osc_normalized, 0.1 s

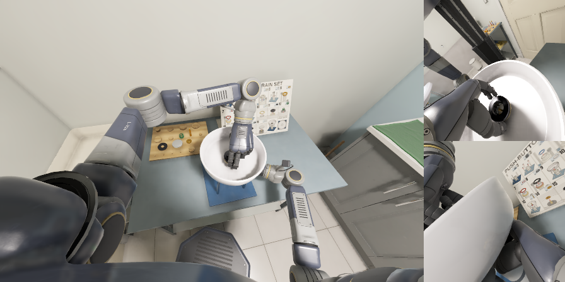R 404 5 138, -42 90 -14, 91 42 0, 14, tips 15 27 124, 15 67 125, 7 46 63, -10 42 56, -22 42 51. L 402 6 213, 0 1 -100, 100 10 0, 60, tips 15 -9 124, 24 -84 126, 6 -85 125, -10 -43 59, -22 -40 53. Base. Head 13 52. Camera 107 17 664, 60 14 -79, 23 -97 0

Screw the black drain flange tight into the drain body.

[0.000, -0.003, 0.000, 0.000, 0.000, 0.000, 0.99, 0.000, 0.000, 0.000, 0.000, 0.000, 0.000, 0.000, 0.000, 0.000, 0.000, 0.000, 0.000, 0.000, 0.000, 0.000, 0.002, 0.003, -0.003, -0.005, -0.007, 0.256, -0.36, 0.000, 0.006, 0.000, 0.000, -0.008, 0.000, 0.000, -0.007, 0.000, 0.000, 0.007, 0.010, 0.001, -0.002, 0.011, 0.000, 0.000, 0.000, 0.000, 0.000]
